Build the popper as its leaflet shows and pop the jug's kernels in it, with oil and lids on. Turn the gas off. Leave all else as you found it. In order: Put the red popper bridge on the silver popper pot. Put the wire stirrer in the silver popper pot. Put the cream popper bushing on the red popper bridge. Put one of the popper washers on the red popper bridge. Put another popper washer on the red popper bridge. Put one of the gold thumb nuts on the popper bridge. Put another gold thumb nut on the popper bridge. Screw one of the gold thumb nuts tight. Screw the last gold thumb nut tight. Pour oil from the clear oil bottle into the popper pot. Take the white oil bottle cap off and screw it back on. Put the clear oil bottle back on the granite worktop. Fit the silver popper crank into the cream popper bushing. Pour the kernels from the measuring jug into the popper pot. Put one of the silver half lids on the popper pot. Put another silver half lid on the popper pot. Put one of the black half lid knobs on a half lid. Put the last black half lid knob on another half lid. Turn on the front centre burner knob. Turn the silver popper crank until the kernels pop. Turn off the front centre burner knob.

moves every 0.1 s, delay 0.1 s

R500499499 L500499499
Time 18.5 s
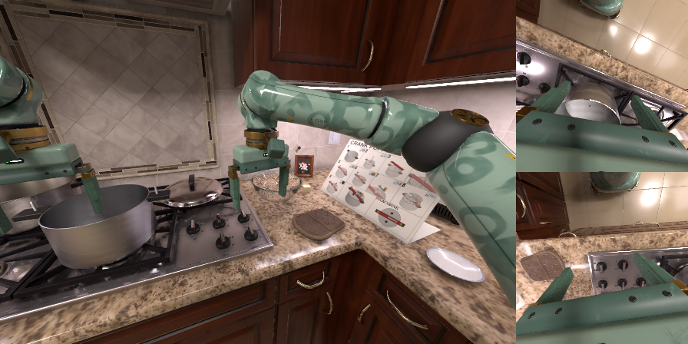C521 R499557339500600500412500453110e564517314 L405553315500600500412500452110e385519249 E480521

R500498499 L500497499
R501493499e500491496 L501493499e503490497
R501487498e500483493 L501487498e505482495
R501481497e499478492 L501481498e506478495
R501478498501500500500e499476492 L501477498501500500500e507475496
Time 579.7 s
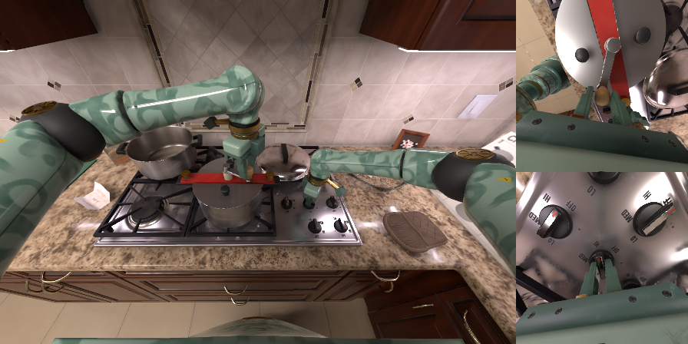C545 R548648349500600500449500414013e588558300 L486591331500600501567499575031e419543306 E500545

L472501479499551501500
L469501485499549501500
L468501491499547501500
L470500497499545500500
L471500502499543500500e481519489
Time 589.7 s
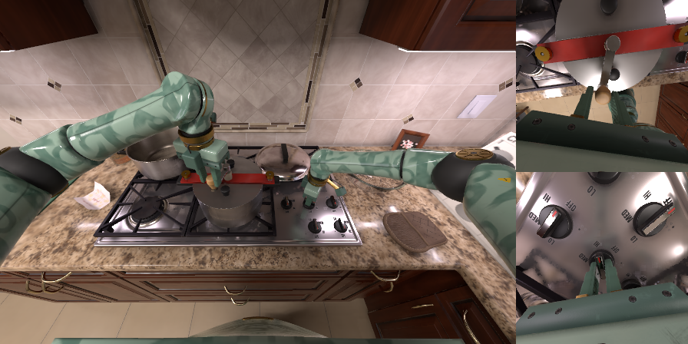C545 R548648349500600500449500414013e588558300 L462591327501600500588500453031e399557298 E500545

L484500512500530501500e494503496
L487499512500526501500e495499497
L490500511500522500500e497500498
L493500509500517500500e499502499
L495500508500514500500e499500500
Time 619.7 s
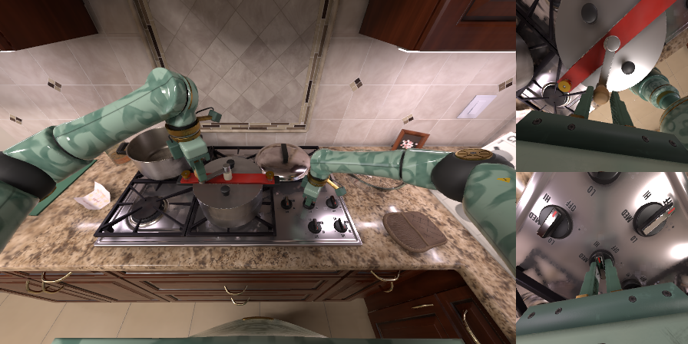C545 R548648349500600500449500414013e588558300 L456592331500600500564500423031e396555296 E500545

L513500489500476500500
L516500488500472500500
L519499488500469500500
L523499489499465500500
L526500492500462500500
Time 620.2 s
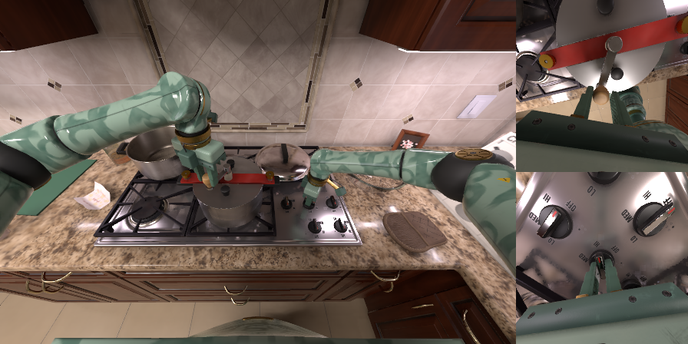C545 R548648349500600500449500414013e588558300 L465592325500600500595500467031e400548299 E500545

L528500496500459500500
L531499500500456500500
L532499505500454499500e528488511
L532499512500451499500e529492510
L530500517500450500500e532488509
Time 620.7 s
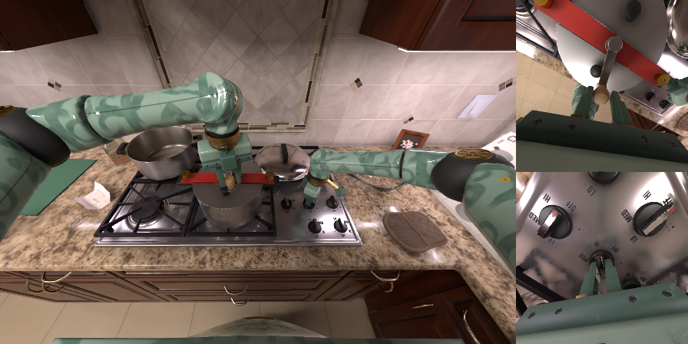C545 R548648349500600500449500414013e588558300 L481591327500600500588500547031e413541305 E500545

L527500523500448500500e531486507
L523499529501447500500
L516499534501445500500
L510499536501445500500
L502499537501445500500
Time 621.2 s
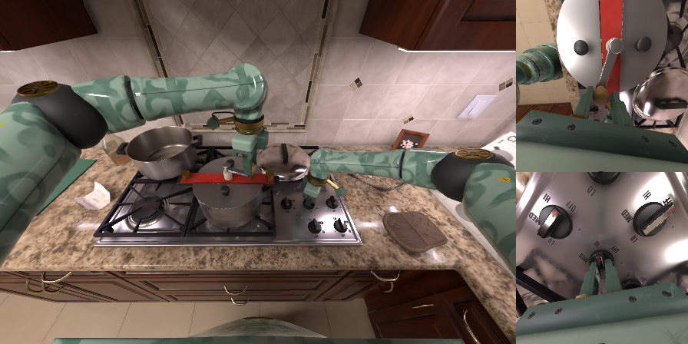C545 R548648349500600500449500414013e588558300 L491592342499600499509501600031e429534307 E500545

L495499537501445499500
L487500535501445499500
L480499532501446500500
L474499527501448500500
L472499521501449500500
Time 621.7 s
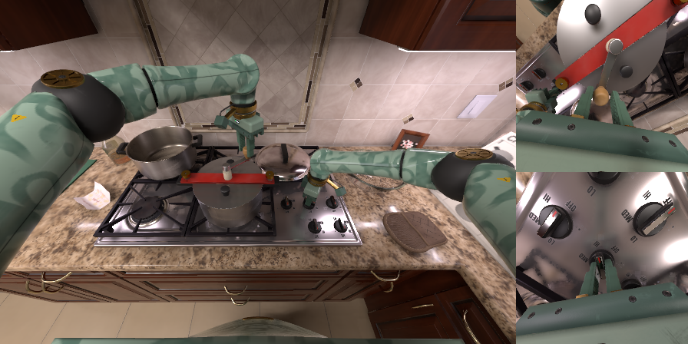C545 R548648349500600500449500414013e588558300 L484591360500600500420500561031e435531307 E500545

L470500514500451500500
L468500509500452500500e484489497
L469500503500455500500
L471499498500457500500
L474499493500461500500e473494495
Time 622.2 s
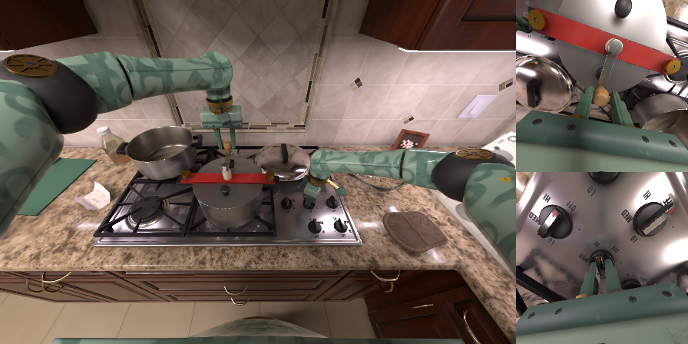C545 R548648349500600500449500414013e588558300 L467592364500600500402500479031e426526305 E500545

L477499491500463500500
L480500489499467500500
L484500488499470500500e482491493
L487500488499474501500e482496493
L490499489499478501500e486496494
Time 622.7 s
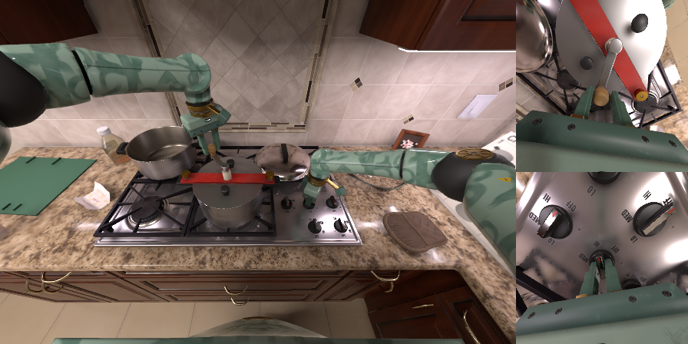C545 R548648349500600500449500414013e588558300 L457591358500600500431500428031e414522302 E500545

L493500490500483500500
L495500492500487500500
L497499494500491500500
L499499496499494500500
hold
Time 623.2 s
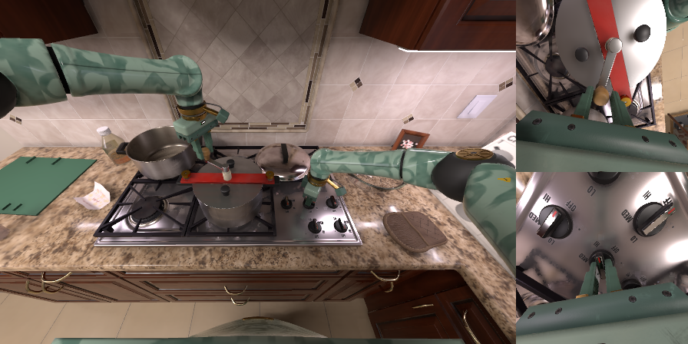C545 R548648349500600500449500414013e588558300 L454591354500600500449500414031e410520300 E500545

hold
L500500500
hold
hold
hold
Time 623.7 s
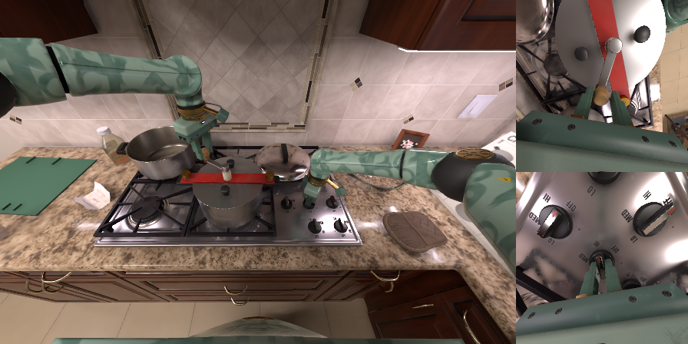C545 R548648349500600500449500414013e588558300 L454591354500600500450500414031e410520300 E500545

hold
hold
hold
hold
hold
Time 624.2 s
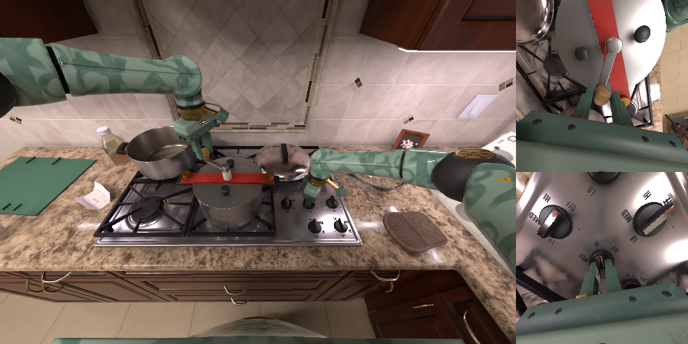C545 R548648349500600500449500414013e588558300 L454591354500600500450500414031e410520300 E500545

hold
hold
hold
L501499501500501500500
L502499502500504500500
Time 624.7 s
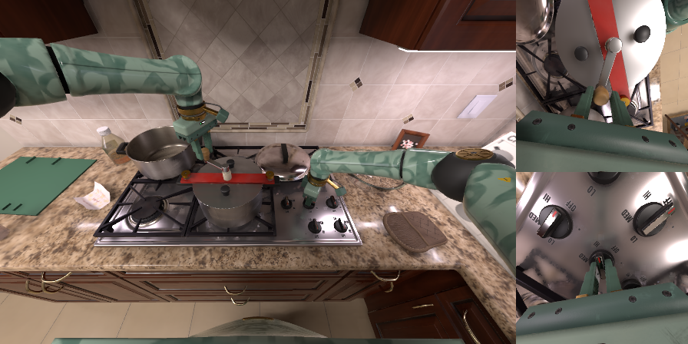C545 R548648349500600500449500414013e588558300 L454591355500600500449500414031e410520300 E500545

L504500504500508500500
L506500506500512500500
L508500508501516500500
L510499510501520500500
L513499511500524500500
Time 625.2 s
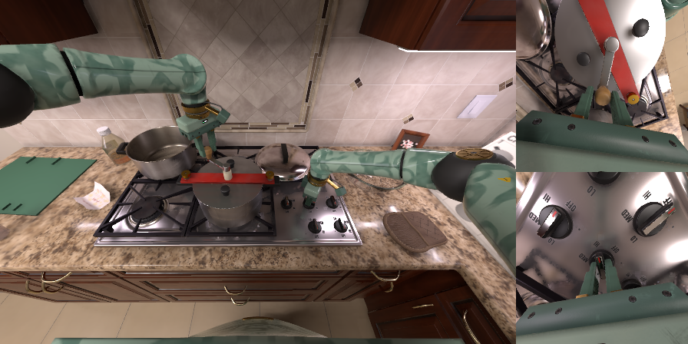C545 R548648349500600500449500414013e588558300 L457591358500600500429500429031e414523302 E500545

L517500512500528500500
L520500511500531500500
L523500510501534500500
L526500507501538500500
L528500504501541500500
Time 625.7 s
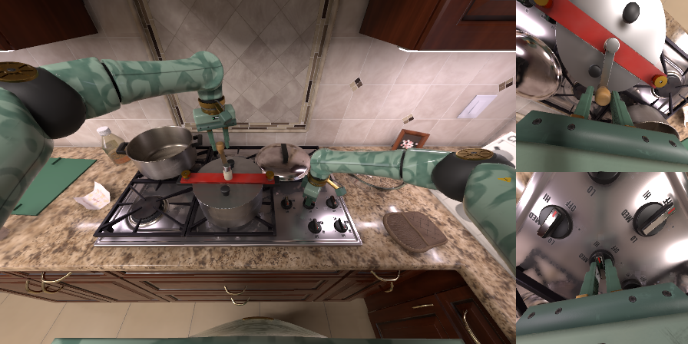C545 R548648349500600500449500414013e588558300 L468591364500600500402500482031e425530306 E500545

L531500499500544500500
L532500494500546500500
L532500488501548500500e515504502
L530500482501550500500e509501501
L527499476500552500500e502503500
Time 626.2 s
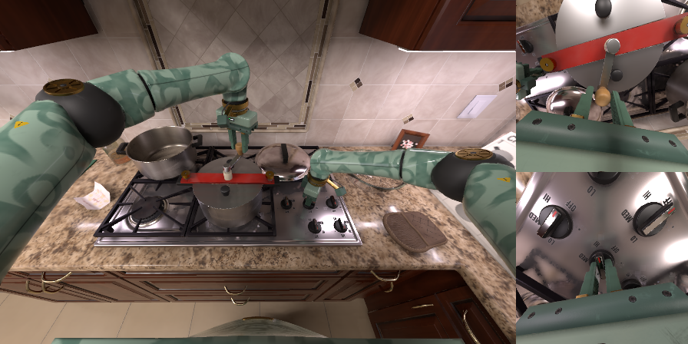C545 R548648349500600500449500414013e588558300 L484592359500600500423500564031e434534307 E500545

L522500471500553500500
L515500467500554500500
L509500463500555500500
L501500463499555500500
L495500463499555500500
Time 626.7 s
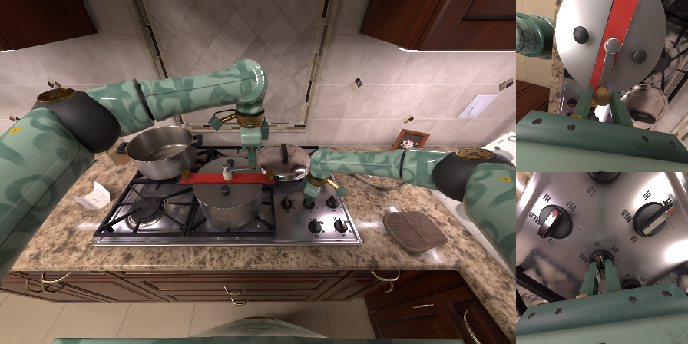C545 R548648349500600500449500414013e588558300 L491591342500600501513499599031e427538307 E500545

L487500465499554501500
L481501468499553501500
L476501474499552500500
L472500479499551500500
L469500485499549501500
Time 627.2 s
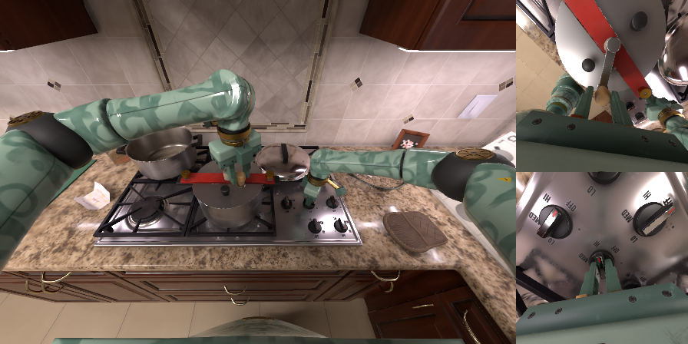C545 R548648349500600500449500414013e588558300 L481591327501600501590499544031e412546304 E500545

L468501491499548501500
L470501498499545501500e478520489
L471500502500542501500e481520489
L474500506500539501500
L477500509500537501500
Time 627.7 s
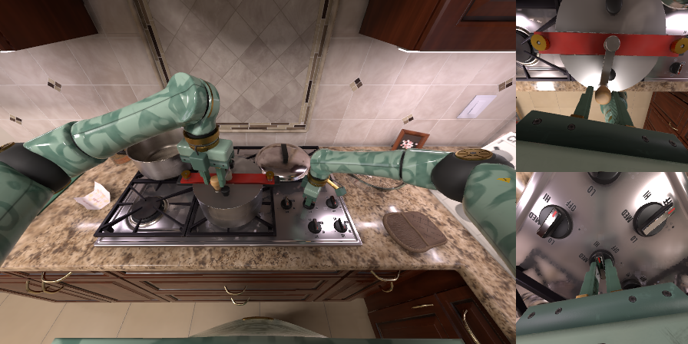C545 R548648349500600500449500414013e588558300 L465591326500600501594500465031e401556299 E500545

L481500511499533500500
L484500512499530500500e492504495
L487500512500526500500e493496497
L490500511501522501500e495497498
L493499509501517500500
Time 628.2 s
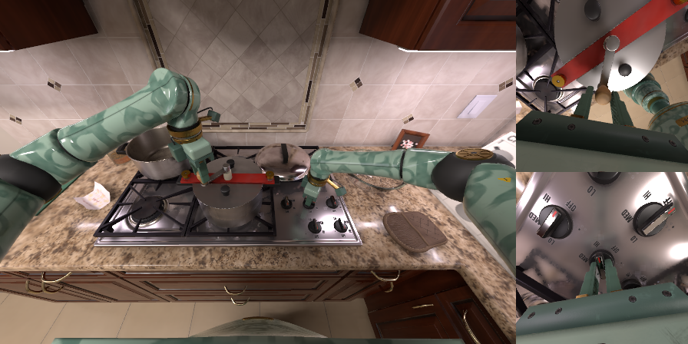C545 R548648349500600500449500414013e588558300 L456591332500600500563500422031e397557297 E500545

L495499508500513500500
L497500505500510500500
L499500503500506500500e500498500
L500500500500501500500
L502499498500496501500
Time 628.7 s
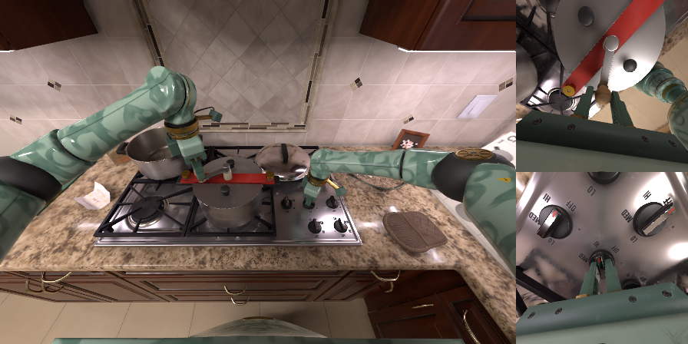C545 R548648349500600500449500414013e588558300 L454592334500600500550500414031e397558296 E500545

L504500495500492501500
L506500493500488500500
L507499491500484500500
L509499490500480500500
L513500489500476500500
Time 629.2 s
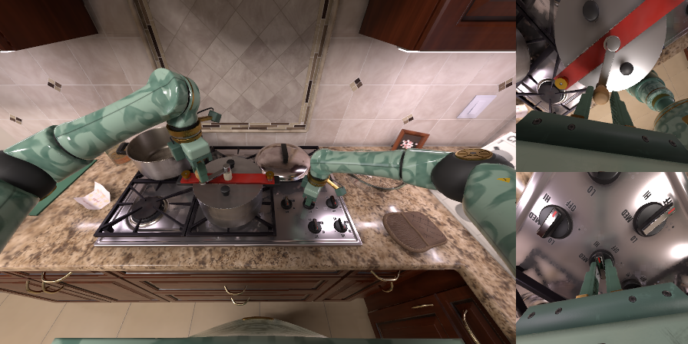C545 R548648349500600500449500414013e588558300 L457592330500600500570500429031e397555297 E500545

L516500488500472500500
L519500488500469500500
L522499490500466500500
L526499492500462500500
L529499496500459500500
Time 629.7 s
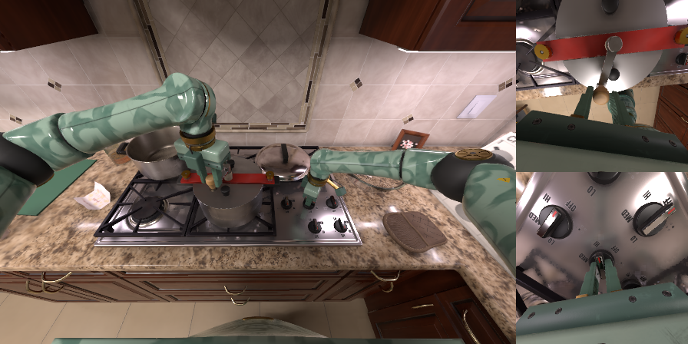C545 R548648349500600500449500414013e588558300 L468592325500600500598500481031e402547300 E500545

L531500501500456500500
L531499505500454499500e525488510
L531499511500451499500e529490510
L530499517500450500500
L528499523500448500500
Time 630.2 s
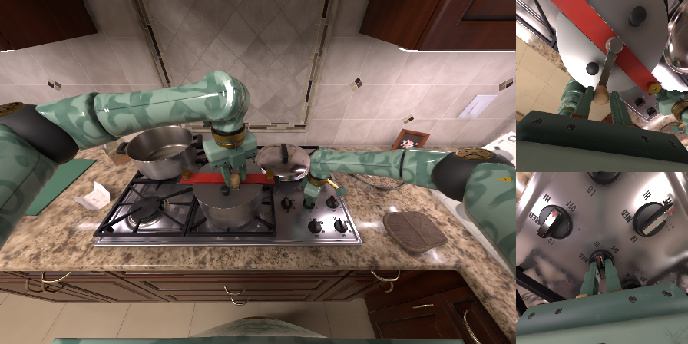C545 R548648349500600500449500414013e588558300 L484591329500600499577501563031e416539305 E500545

L523499528501447500500
L516500533501446500500
L510500537501445500500
L502499538501445500500
L495499537501445499500
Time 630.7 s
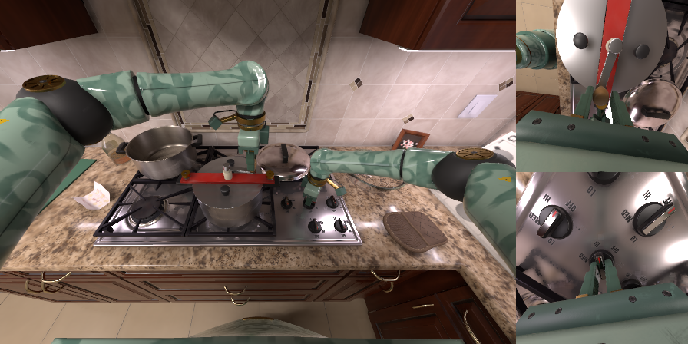C545 R548648349500600500448500414013e588558300 L491591346499600499489501599031e431532307 E500545

L487499535501445499500
L480499531501446500500
L475499527501447500500
L472500522501448500500
L469500515500450500500
